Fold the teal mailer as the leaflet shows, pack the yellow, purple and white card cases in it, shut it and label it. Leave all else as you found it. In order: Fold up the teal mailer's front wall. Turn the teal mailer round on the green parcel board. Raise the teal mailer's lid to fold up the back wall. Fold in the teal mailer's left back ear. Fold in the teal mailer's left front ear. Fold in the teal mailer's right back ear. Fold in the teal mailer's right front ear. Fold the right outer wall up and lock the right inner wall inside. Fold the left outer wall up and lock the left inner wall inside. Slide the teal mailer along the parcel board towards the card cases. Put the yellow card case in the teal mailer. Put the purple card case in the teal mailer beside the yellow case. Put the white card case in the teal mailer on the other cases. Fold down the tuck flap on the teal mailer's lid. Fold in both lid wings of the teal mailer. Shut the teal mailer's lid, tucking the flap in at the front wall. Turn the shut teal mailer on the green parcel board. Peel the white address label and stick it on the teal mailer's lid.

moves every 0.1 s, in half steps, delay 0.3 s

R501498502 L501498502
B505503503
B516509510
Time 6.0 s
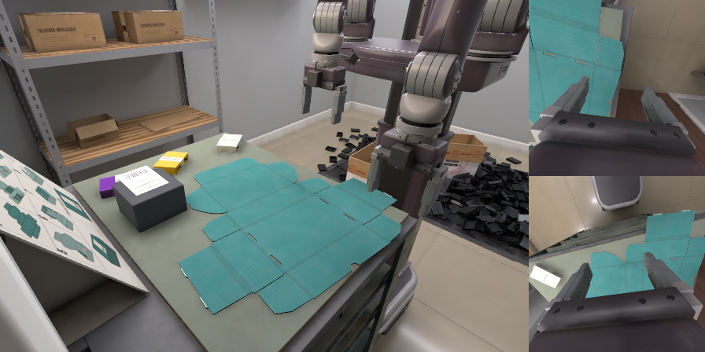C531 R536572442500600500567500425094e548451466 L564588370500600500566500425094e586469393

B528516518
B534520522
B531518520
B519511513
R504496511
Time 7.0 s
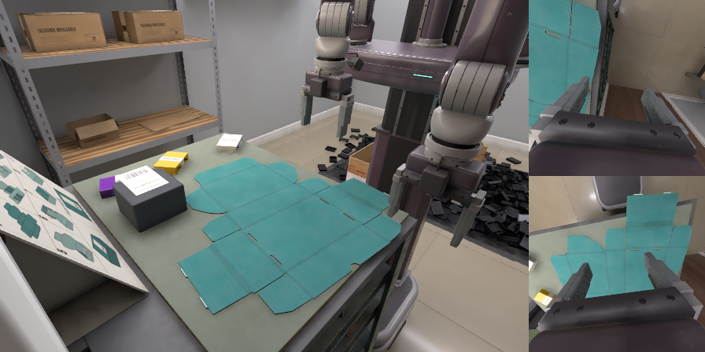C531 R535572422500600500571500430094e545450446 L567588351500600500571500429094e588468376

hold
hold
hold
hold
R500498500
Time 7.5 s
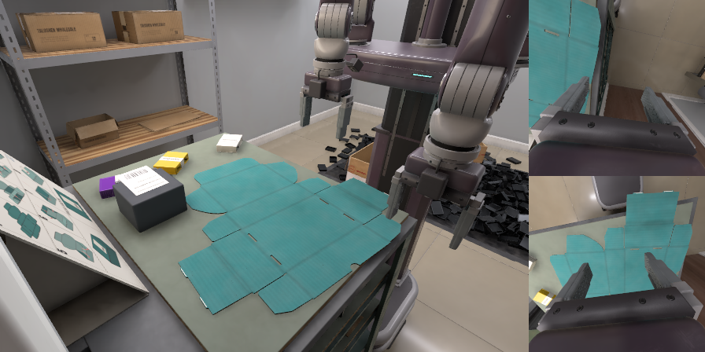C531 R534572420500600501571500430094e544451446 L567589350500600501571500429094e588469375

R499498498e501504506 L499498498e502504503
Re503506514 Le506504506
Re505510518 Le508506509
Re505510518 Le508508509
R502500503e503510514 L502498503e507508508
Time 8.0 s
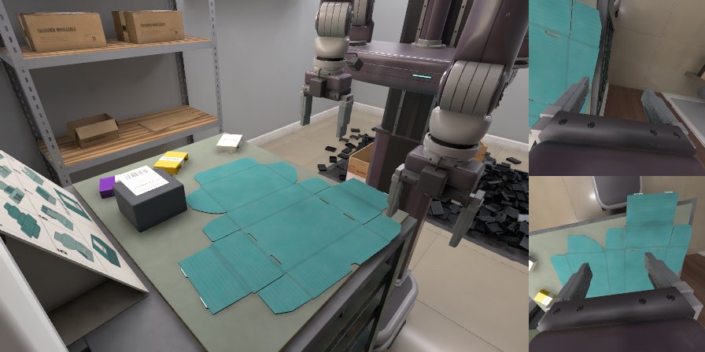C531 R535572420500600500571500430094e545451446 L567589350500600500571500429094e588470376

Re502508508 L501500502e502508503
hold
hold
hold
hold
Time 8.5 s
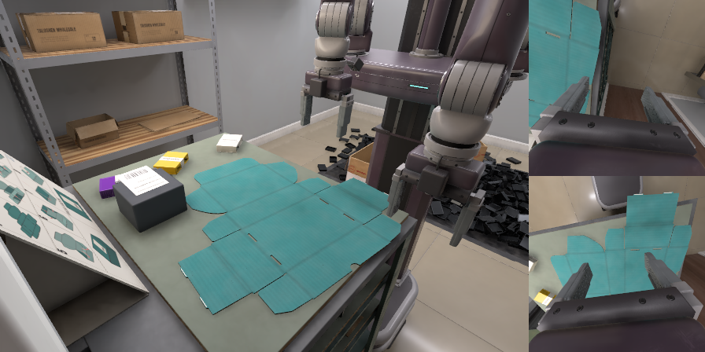C531 R535572421500600500571500430094e546453450 L567588350500600500571500429094e590471378

R495516466482496492460 L472498495505504504460
R487534427462492485460 L445500487508508507460
R480548415457490485460 L436512483509508509460
R481554421455490486460 L436522483508508509500
R486558425454490484460 L441530485508508509500
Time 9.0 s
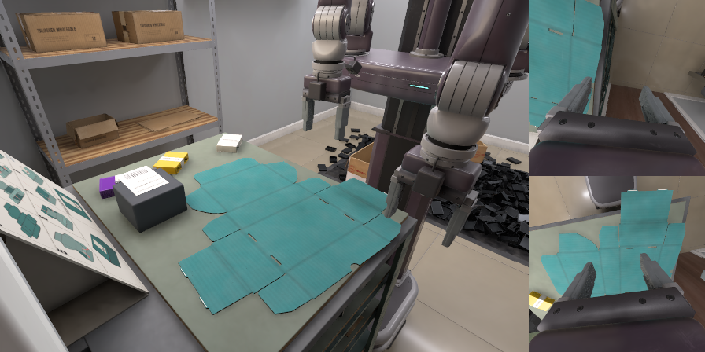C531 R535575416504600492573491432064e545454449 L563588349498600503569503428070e589472377

R488562426452490483500 L444536486510508510500
R490566430452490483500 L448544488510508510500
R490568437452490483500 L455550489508508509500
R491566452463494487500 L467548491505506509500
R495560471477498492500 L482544496
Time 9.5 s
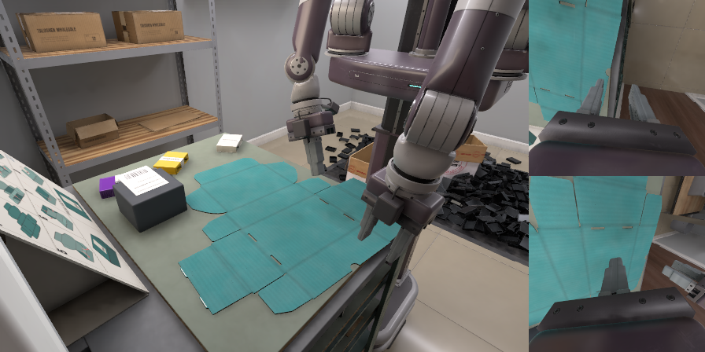C531 R530591394521586454574455450000e537479451 L546596345491599512563515424046e582485373

R499538487488498500500 L494528501
R501514497494500501500 L499510503
hold
L502498503500500500500
R498498501500500500500
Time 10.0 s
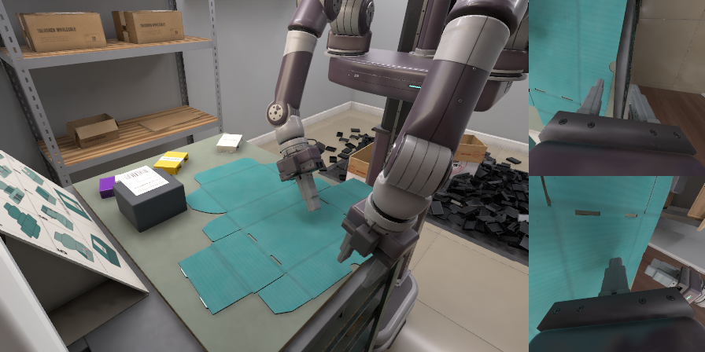C531 R528605384530572438572440466000e532505451 L539607343488598516560520422046e579500369

hold
R501498502
hold
hold
hold
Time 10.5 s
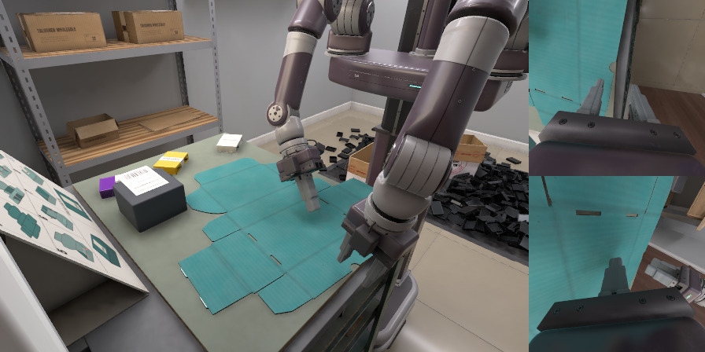C531 R528606384530572437572440465000e532505451 L540607343488598516560520422046e579500369

R502496503 L504496503
hold
hold
hold
R503510498
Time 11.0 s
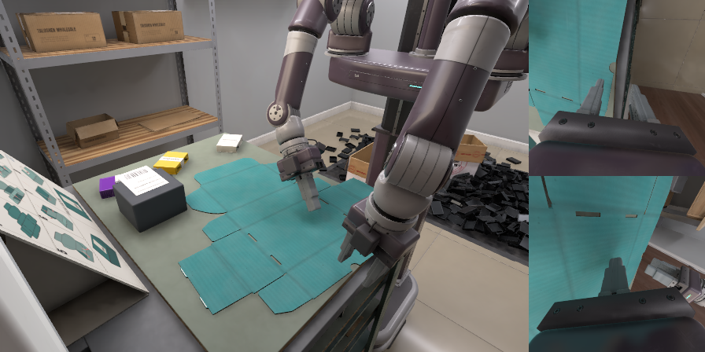C531 R528605384530572437572440465000e532505451 L540607343488598516560520422046e579500369

R504522495
R503524496
R500520500
R499510503
hold
hold
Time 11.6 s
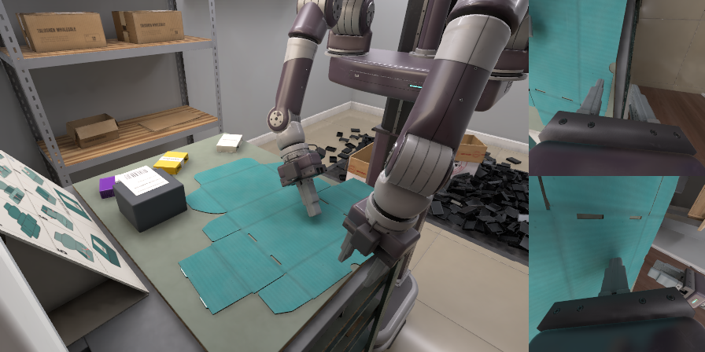C531 R529609383530572437572440465000e532509450 L540607343488598516560520422046e579499369

hold
R502508503
R502510503
R508510498
R515510489
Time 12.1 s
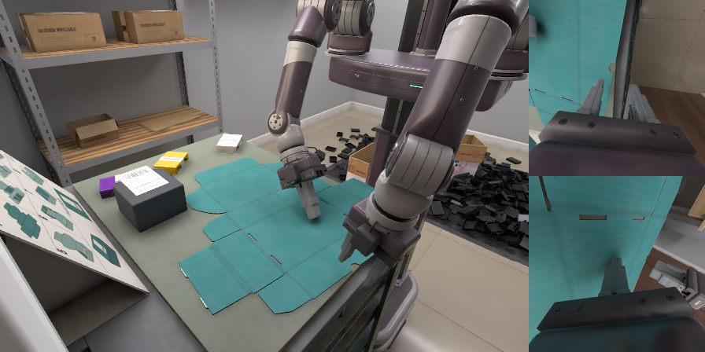C531 R529610383530571437572439466000e531510450 L540607343488598516560520422046e579500369

R527510478 L500498500
R533510472
R528510480
hold
hold
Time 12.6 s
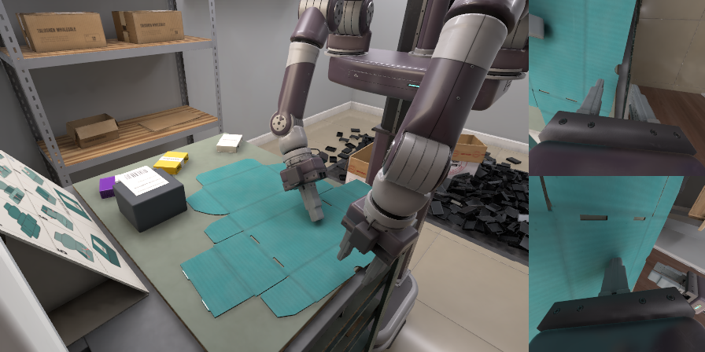C531 R531610381530572437572440466000e533511448 L539606344488598516560520422046e579500369

hold
hold
R508514498 L492516502501502502500
R508518498 L484532504501504502500
R508520498 L487536505500504500500
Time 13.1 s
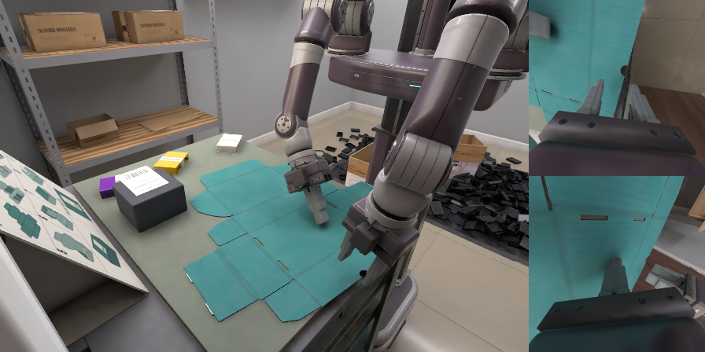C531 R533610379530572437572440466000e534511447 L540606344488598516560520422046e579500369

L492530502
L495518503
L494506506
L492500511
L492496511
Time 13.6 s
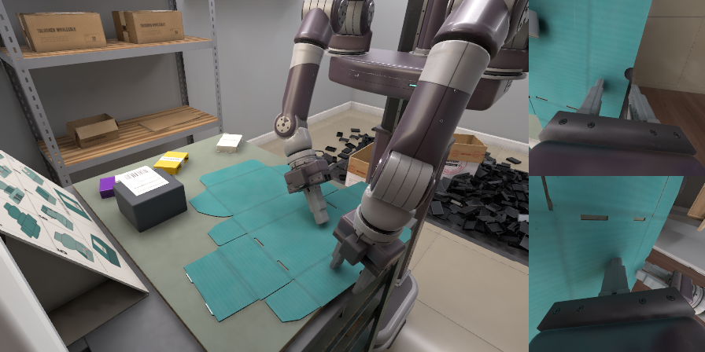C531 R533610379530571437572439466000e534511447 L537614345488598517558521421046e577507370

L493488508
L494476510
L492466514
L489460518
L485460522
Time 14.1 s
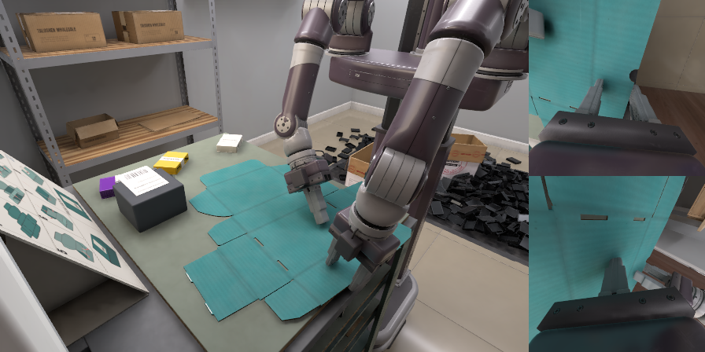C531 R533610379530571437572439466000e534511447 L536612347488598516558520421048e576506371

L482464529502500499500
L477472536497500495500
L472480541494500494500
L466486546492500493500
L463490548491500491500
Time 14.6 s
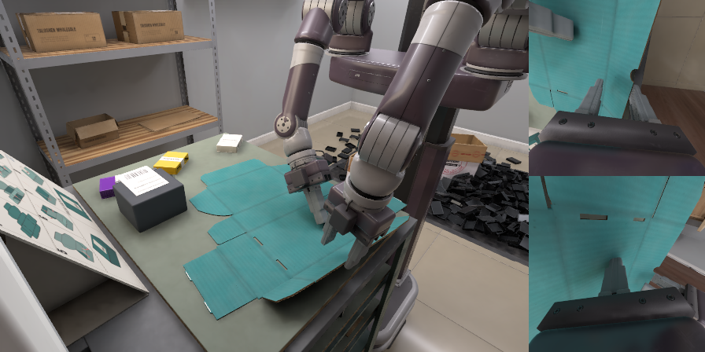C531 R533610379530571437572439466000e534511447 L533602351489598514558518420048e575497374

R508520498 L463498548
L465506545
L472514536
L478518526
L483518519
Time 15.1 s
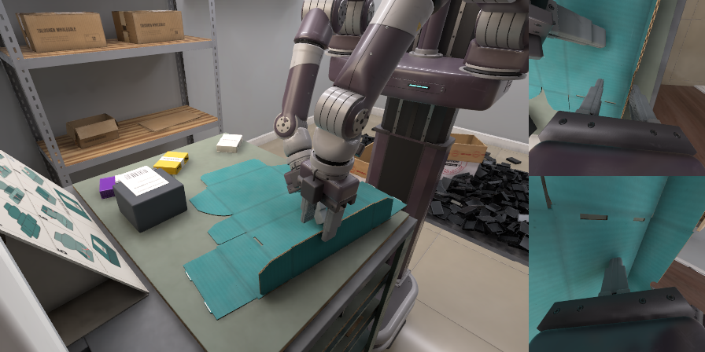C531 R533610379530571437572439466000e534511447 L524599363495600507559508419047e568492384

L488514511
L494510506
hold
hold
L501500497
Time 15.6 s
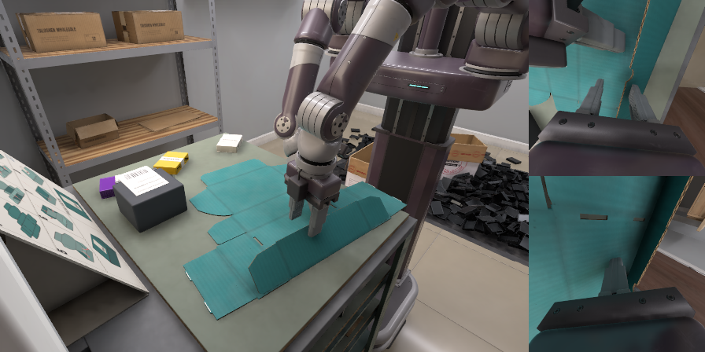C531 R533610379530571437572439466000e534511447 L520603369495600507559508420046e564496388

L510490485
L522480469
L531484457
L536496450500500500500
L532514455493500495500
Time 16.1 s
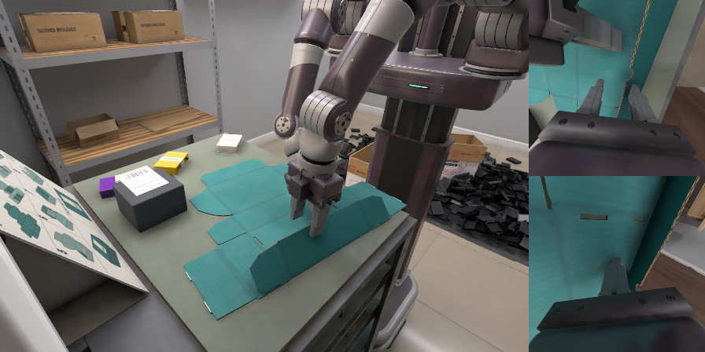C531 R533610379530571437572439466000e534511447 L521602367495600507559509419046e565495388

L526524465489500492500
L516518480492500493500
hold
hold
hold
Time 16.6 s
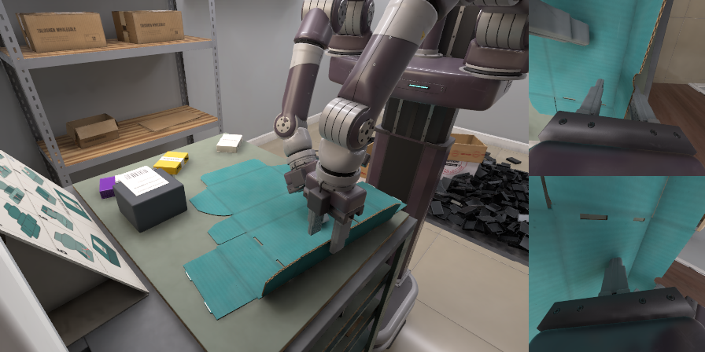C531 R533610379530571437572439466000e534511447 L529603357498600502559503419046e568495383

L500502500500500500460
L500502500500500500460
L500504500500500500471
R510520497503500501500
L500506500499498498500
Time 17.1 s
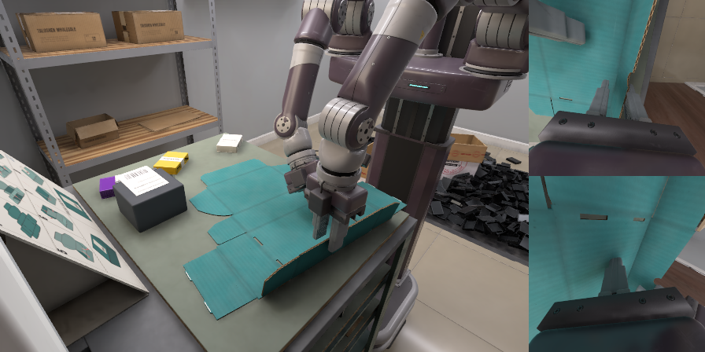C531 R533610379530571437572439466000e534511447 L529602356499600501559501419013e568495383

hold
hold
hold
R508494498503500501540 L501504497
R508464498503500501540 L499504498502500499500
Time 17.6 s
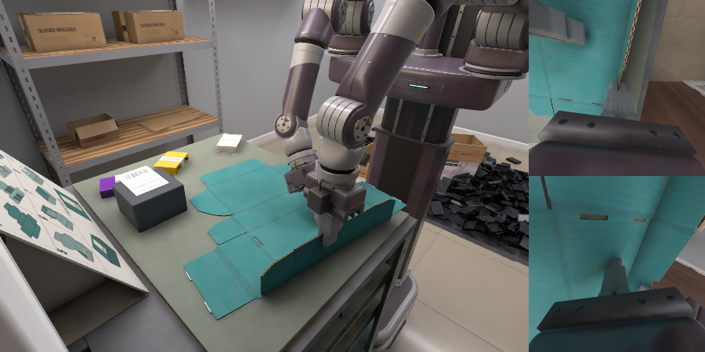C531 R533610379530571437572440466000e534511447 L529602356500600499558499419003e568495383

R501432502500498500540 L498502501500504500500
R489414513499494503537 L497502506500510500500
R475412533505474513500 L491502512500520500500
R463422548511456524500 L486502517500528500500
R452438561515444531500 L485502518500532500500
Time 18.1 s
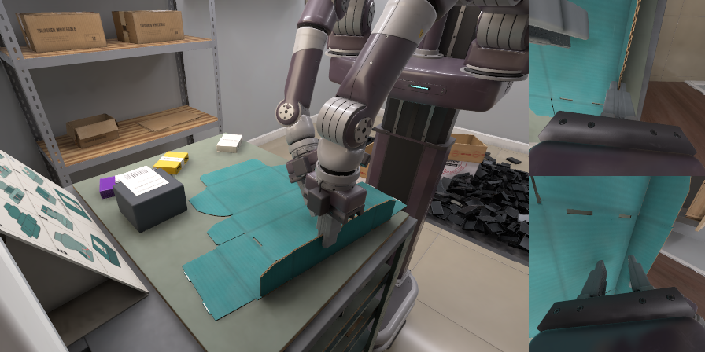C531 R533601379530572438573440466054e535504448 L528602356500600500557500418003e568494383

R441452570517438534500 L484502520500536500500
R435466576518436536500 L481502524500540500500
R432476579518438536500 L478502531500546500500
R429484581518438536500 L469502547500566500500
R425488583518436536500 L461502565500582500500
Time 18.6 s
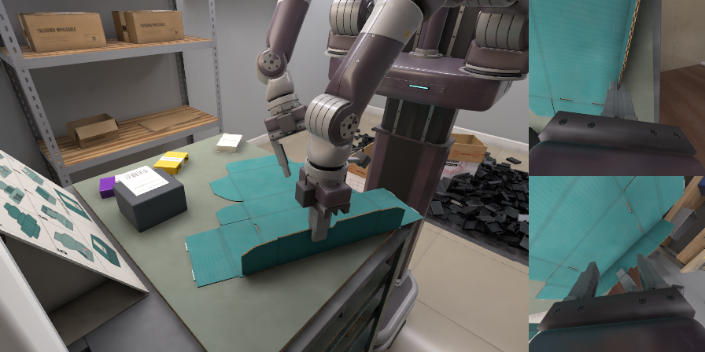C531 R520584394532586461593464498067e531484453 L524602360500600500533500406003e566495386

R425494583519436538500 L463502569500580500500
R426500580516440537500 L472502564500570500500
R433504569516446532500 L482502554500554500500
R446508555513456527500 L489502545502542499500
R467506535508472518500 L494502538502536499500
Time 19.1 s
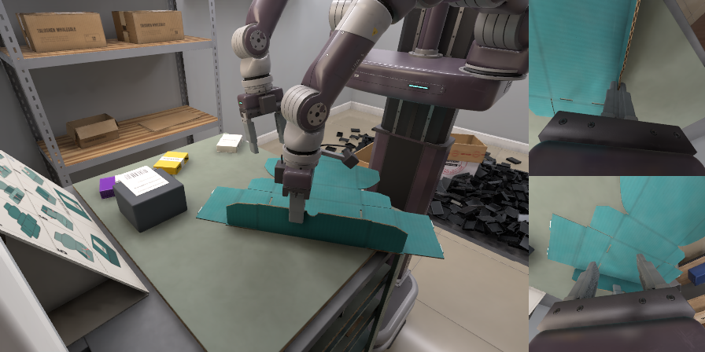C531 R501581416516598489587491548067e527477457 L515602374500600500470500405002e561496394

R485504518506486510500 L496502534500532500500
L496502534500530500500
R501500502501498502500 L497502531500528500500
L499502519500518500500
hold
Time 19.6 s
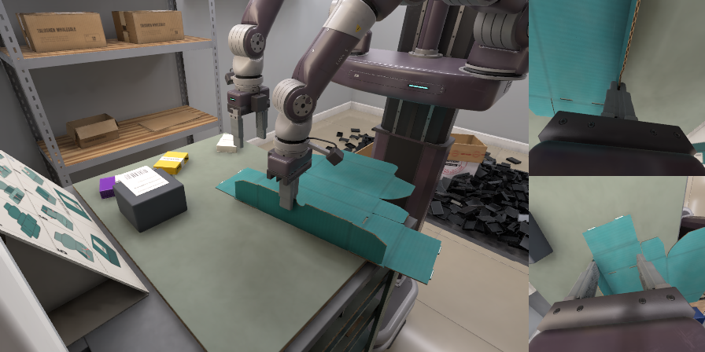C531 R490583426501600500571500571067e526476460 L513602385500600500438500422002e559495400

hold
hold
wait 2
R503500501
hold
hold
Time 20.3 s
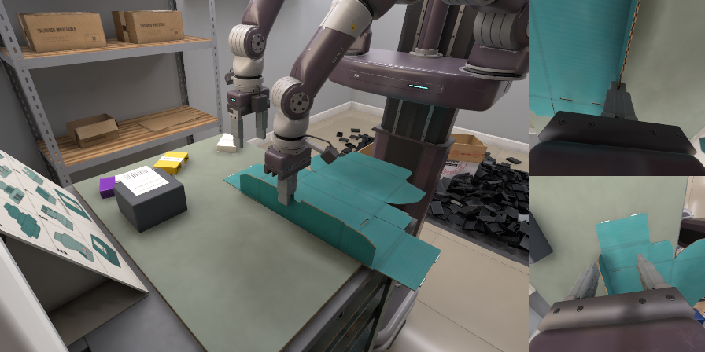C531 R490583426500600500570500571067e526476460 L512602388500600500430500429002e558495403

hold
L503498501500500500500
hold
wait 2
L502498499498500501537
hold
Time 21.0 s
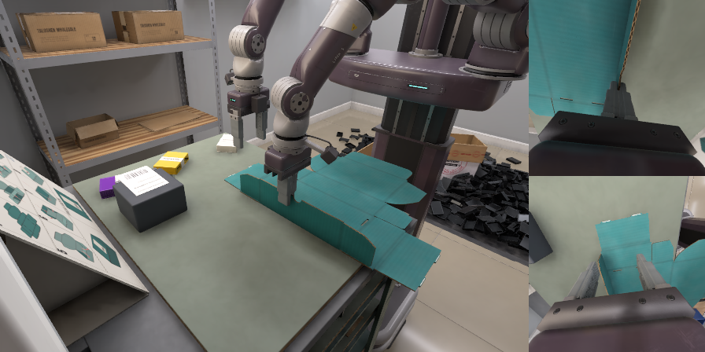C531 R490583426500600500570500571067e526476460 L512602388500600501430500429002e558494403

L503500501500500500500
hold
hold
hold
L503484501
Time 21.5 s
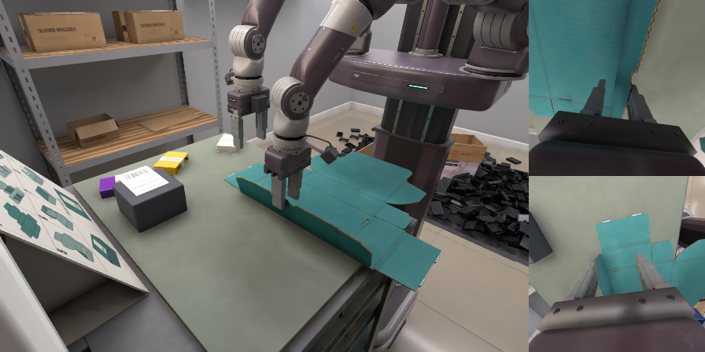C531 R490583426500600500570500571067e526476460 L512602388500600500430500429040e558495403

L503452501
L513428490497500506500
L539426464488502523500
L562440442481504536500
L568460437480502534500
L565478441480500530500
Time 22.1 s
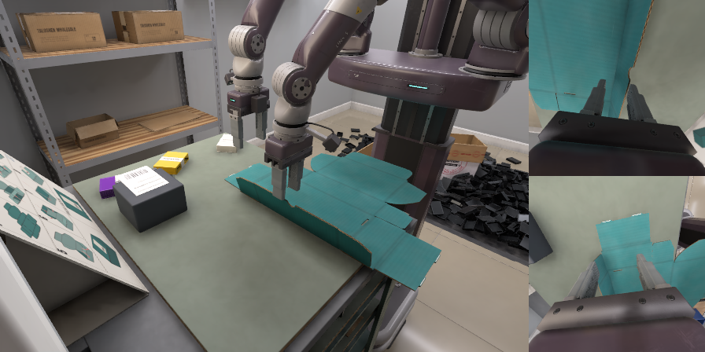C531 R490583426500600500570500571067e526476460 L512594387498600499430498429039e561487403

L557486445480498525500
L543490458483498519500
L532494471486498512500
L529494474487498510500
L530496476489498509500
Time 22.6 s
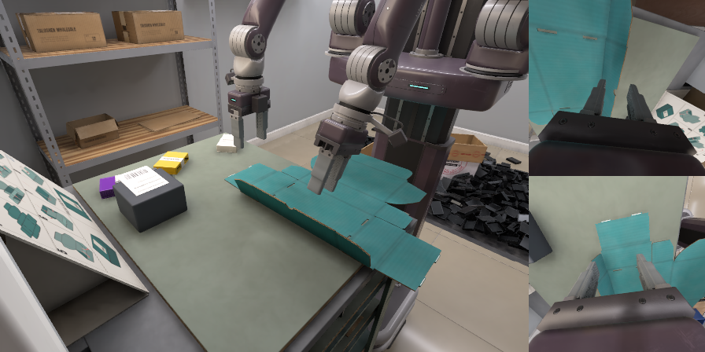C531 R491583426500600500570500571067e526476459 L528584371468593483435465433039e577470398

L530496476489498509500
L528496477489498509500
L526496481490498510500
R505500497 L531496478486498512500
R526504476 L563492453470492517500
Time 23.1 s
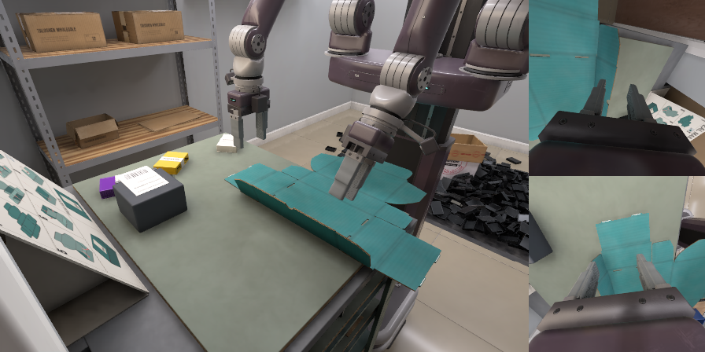C531 R490583426500600500570500571067e526476460 L536583364459587472440451437039e584469396

R546510456 L597490432458492523500
R554514449500498500500 L604492453465508527500
R552516453 L594498488479528528500
R549518457 L583502518488544532500
R550524454 L583508550494560535500
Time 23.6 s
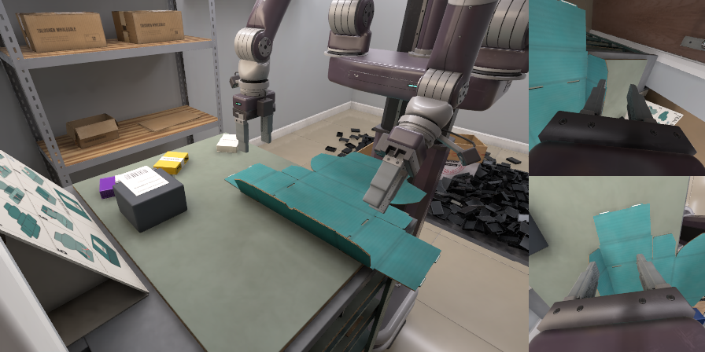C531 R495584421500600500570500571067e528477456 L550581353449572453451431447039e591472391

R552528450500498500500 L586512580497572540500
R556536448 L588512600499582544500
R556544448 L590514615499586547500
R546554458497498499500 L589522622498588545500
R534558467 L585526627497588543500
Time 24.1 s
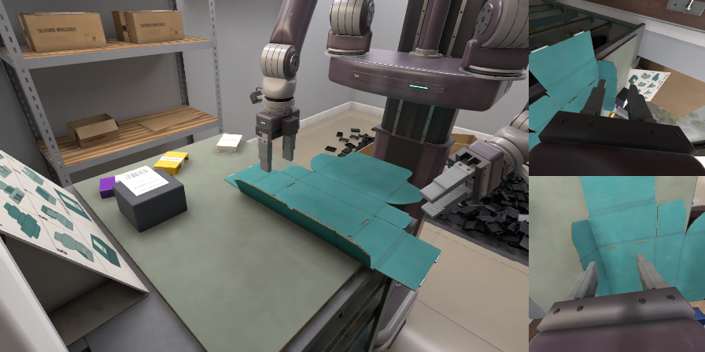C531 R509590407500600501569500572067e534482447 L573583360414546477459412476039e624487370

R519550480 L573530626497584540500
R508536493 L558530612497574536500
R503518501 L535520570498546522500e473560534
hold
R500498504
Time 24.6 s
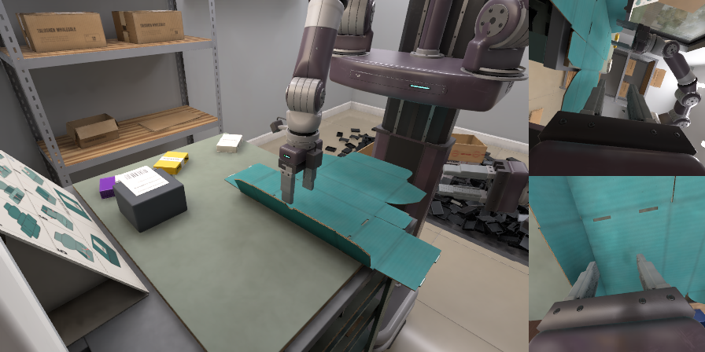C531 R520604396500600501569500573067e538494437 L596588390413508548490400498039e647515363

hold
L501502502
hold
hold
hold
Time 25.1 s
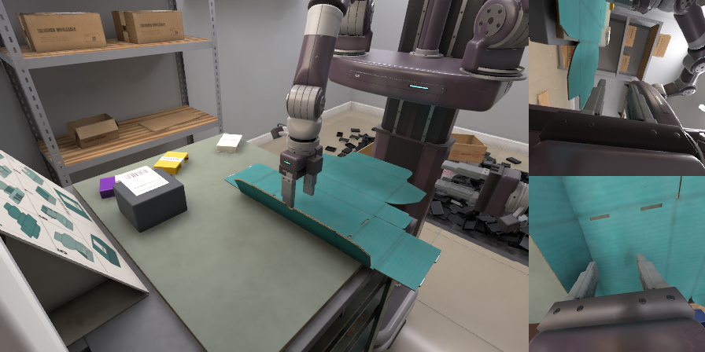C531 R520607396500600500569500573067e538496437 L600590399424500565500400500039e644522367

R498498505 L497498504
R497498506 L497498504
L497500504
hold
hold
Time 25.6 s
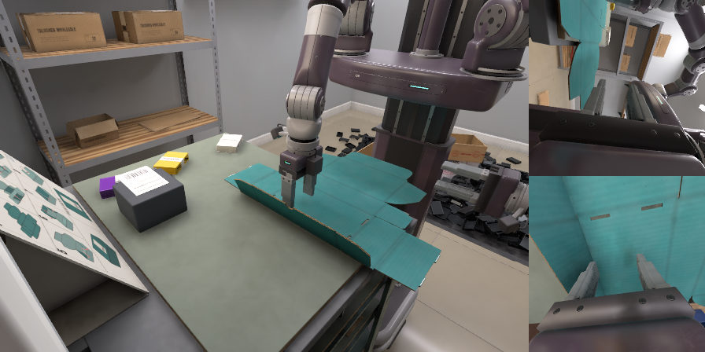C531 R520607396500600500569500573067e538496437 L600591399424500565500400500039e644522367

hold
L502542503
L501588506
L494602510
R501502502 L485592518
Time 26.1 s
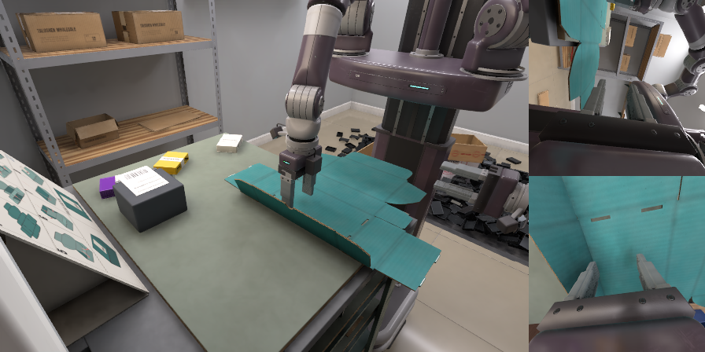C531 R519607396500600500569500573067e537496437 L600592399424500565500400500039e644522367

R500518504 L468560536
R499534507500502500500 L450528553
R498532505 L439510559
R499520503 L443502557
R501510502 L451500548
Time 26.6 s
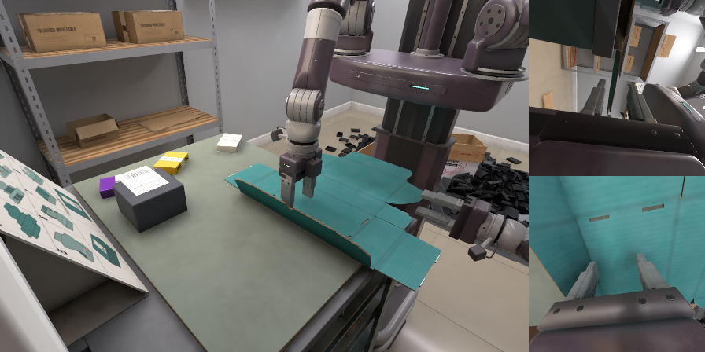C531 R520610396500600500569500573067e537497437 L595613404424499565501400499039e641545370

L460500539
L476498523
L492498507
L500498500500500500500
hold
